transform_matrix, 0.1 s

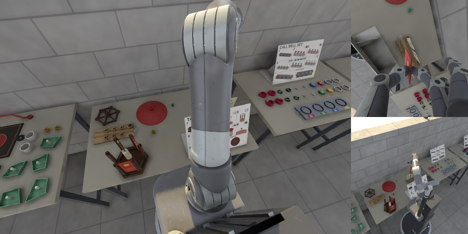R 581 -306 1159, 11 -7 -99, 85 -52 13, 0, tips 0 -10 175, 30 96 176, 0 10 177, -30 96 176. Base. Camera 9 133 1680, 55 -19 -81, -33 -95 0
matrix: 0.519 0.847 0.110 0.581 0.855 -0.515 -0.067 -0.306 -0.001 0.129 -0.992 1.159; gripper: 0.000; thumb: 0.000 -0.010 0.175; index: 0.030 0.096 0.176; middle: 0.000 0.010 0.177; ring: -0.030 0.096 0.176
base: 0.000 0.000 0.000

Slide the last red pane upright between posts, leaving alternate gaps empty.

matrix: 0.626 0.774 0.092 0.569 0.779 -0.622 -0.078 -0.249 -0.003 0.120 -0.993 1.161; thumb: 0.000 0.014 0.162; index: 0.030 0.094 0.176; middle: 0.000 -0.027 0.155; ring: -0.030 0.095 0.177
